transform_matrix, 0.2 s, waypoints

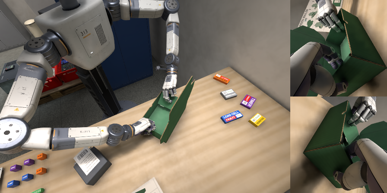R 531 -172 44, 51 17 -85, -1 98 19, 3, tips 12 40 122, 24 57 124, 6 59 124, -10 43 56, -22 42 51. L 534 60 64, 46 -25 -85, 1 96 -27, 34, tips 14 -24 123, 24 -73 125, 7 -72 125, -9 -41 62, -21 -39 57. Base. Camera 716 -387 726, -39 46 -79, 84 53 -11
right matrix: -0.863 -0.012 0.506 0.531 0.087 0.981 0.172 -0.172 -0.498 0.193 -0.845 0.044; gripper: 0.003; thumb: 0.012 0.040 0.122; index: 0.024 0.057 0.124; middle: 0.006 0.059 0.124; ring: -0.010 0.043 0.056; little: -0.022 0.042 0.051
left matrix: -0.888 0.013 0.459 0.534 -0.115 0.962 -0.250 0.060 -0.445 -0.274 -0.853 0.064; gripper: 0.034; thumb: 0.014 -0.024 0.123; index: 0.024 -0.073 0.125; middle: 0.007 -0.072 0.125; ring: -0.009 -0.041 0.062; little: -0.021 -0.039 0.057
base: 0.000 0.000 0.000

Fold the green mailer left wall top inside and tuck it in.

right matrix: -0.868 -0.016 0.496 0.530 0.080 0.982 0.170 -0.173 -0.490 0.187 -0.851 0.038; gripper: 0.000; thumb: 0.022 0.063 0.111; index: 0.021 0.042 0.117; middle: 0.005 0.046 0.118; ring: -0.011 0.043 0.057
left matrix: -0.865 0.014 0.501 0.534 -0.087 0.980 -0.178 0.067 -0.493 -0.198 -0.847 0.050; gripper: 0.030; thumb: 0.016 -0.026 0.123; index: 0.023 -0.071 0.125; middle: 0.007 -0.071 0.124; ring: -0.010 -0.041 0.063; little: -0.021 -0.039 0.058
